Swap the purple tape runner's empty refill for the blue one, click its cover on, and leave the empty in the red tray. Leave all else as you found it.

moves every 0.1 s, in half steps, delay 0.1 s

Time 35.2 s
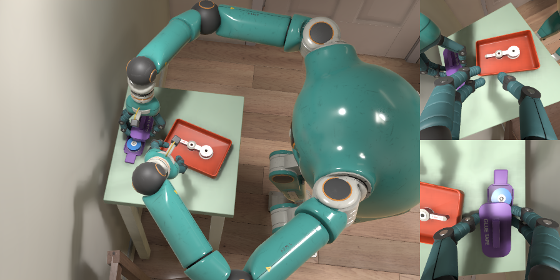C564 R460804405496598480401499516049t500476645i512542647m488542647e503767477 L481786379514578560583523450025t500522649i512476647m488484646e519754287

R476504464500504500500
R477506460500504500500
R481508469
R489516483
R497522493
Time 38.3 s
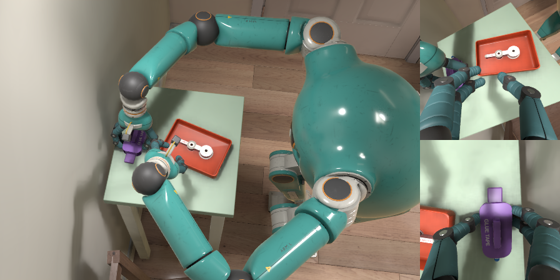C564 R455809397495598479402499519050t500477644i512543646m488543646e501768468 L481786379514578560583523450025t500522649i512476647m488484646e519754287

Rt500511497i500490500m500490500
Rt500501500i500500501m500500501
R500498500t500499500i500502500m500501500
Rt500498500i500503500m500503500
Rt500497499i500503499m500503499
Rt500487500i500507500m500507500
Rt500474500i500514500m500514500
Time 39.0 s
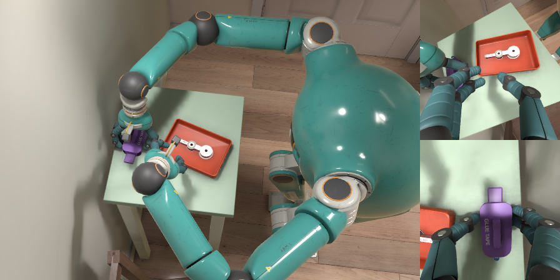C564 R455808397495598479402499519056t500473645i512547646m488547646e501768468 L481786379514578560583523450025t500522649i512476647m488484646e519754287

Rt500476501i500510500m500510500
Ri500504500m500504500
Ri500497500m500497500
Ri500495500m500495500
Ri500495500m500495500
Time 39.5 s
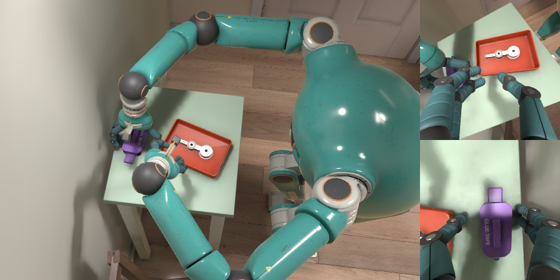C564 R455808397495598479402499519089t500448646i512555647m488554646e501768468 L481786379514578560583523450025t500522649i512476647m488484646e519754287

R500490500
R500472500
R507458506
R518454516502502504500
R530456531500502511500
